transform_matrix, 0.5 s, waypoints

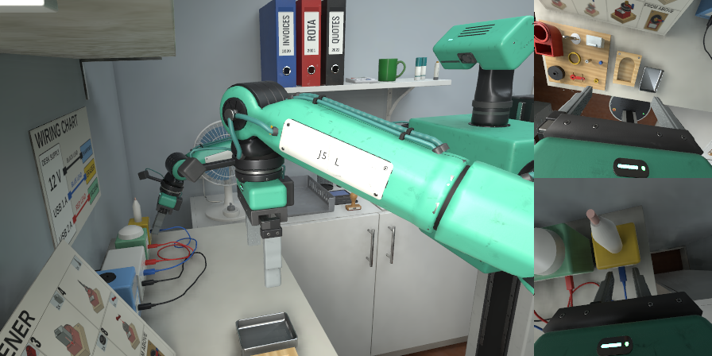R 823 -429 47, 43 1 -90, -1 -100 -1, 34. L 622 212 257, 0 0 -100, 0 -100 0, 110. Base. Camera 720 684 523, -21 -93 -29, -97 23 -3
right matrix: 0.902 -0.010 0.431 0.823 -0.015 -1.000 0.009 -0.429 0.431 -0.015 -0.902 0.047; gripper: 0.034
left matrix: 1.000 0.001 -0.002 0.622 0.001 -1.000 0.001 0.212 -0.002 -0.001 -1.000 0.257; gripper: 0.110
base: 0.000 0.000 0.000

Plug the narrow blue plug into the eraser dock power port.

right matrix: 0.898 -0.010 0.439 0.789 -0.016 -1.000 0.011 -0.427 0.439 -0.017 -0.898 0.087
left matrix: 1.000 0.002 -0.002 0.622 0.002 -1.000 0.000 0.212 -0.002 0.000 -1.000 0.258
